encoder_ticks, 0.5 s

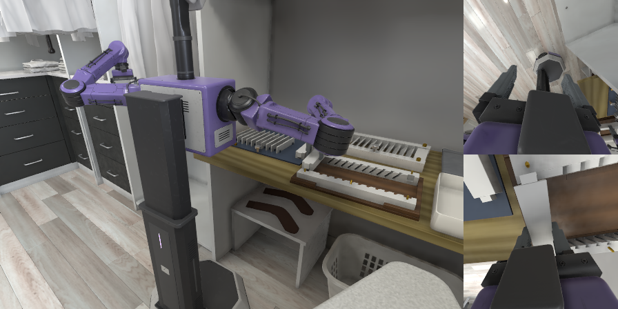R joints 132 103 44 128 -66 -108 64, 369 -402 81, 4 -1 -100, -2 -100 1, 44. L joints 89 141 122 125 -5 -154 104, 147 535 290, 0 0 -100, 77 -64 0, 94. Torso joints 806. Base. Camera -644 -688 528, 75 53 -40, 57 -82 -2
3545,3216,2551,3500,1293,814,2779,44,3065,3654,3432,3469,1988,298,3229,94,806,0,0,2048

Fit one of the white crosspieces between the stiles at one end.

3538,3185,2526,3475,1293,842,2768,34,3065,3655,3432,3470,1989,297,3229,94,806,0,0,2048
